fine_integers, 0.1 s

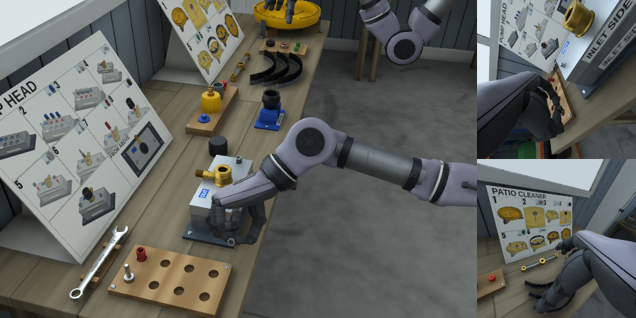R 554 -176 1076, 28 18 -94, 62 -78 3, 96, tips 15 -12 123, 26 105 124, 5 106 125, -16 106 122, -40 102 103. L 492 546 913, 3 49 -87, -100 -6 -6, 2, tips 15 -33 108, 22 -56 110, 5 -44 67, -12 -41 59, -27 -39 54. Base. Camera 339 1052 1474, 21 -78 -59, -97 -26 0
55363,-17643,107628,-28476,-10082,-4995,9600,1504,-1205,12307,2592,10542,12444,500,10633,12532,-1610,10618,12174,-3972,10202,10318,49166,54625,91281,-19898,18461,4502,190,1504,-3305,10805,2167,-5592,10958,500,-4397,6747,-1153,-4097,5935,-2735,-3856,5402,0,0,0

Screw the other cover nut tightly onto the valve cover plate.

55360,-17663,107632,-28484,-10082,-4996,9600,1499,-1201,12307,2592,10539,12445,500,10631,12533,-1610,10615,12175,-3972,10200,10320,49671,54393,92381,-18084,19982,3983,0,1604,-3705,10705,2166,-5192,10757,500,-4397,6647,-1153,-4197,5835,-2735,-3956,5302,20,11,0
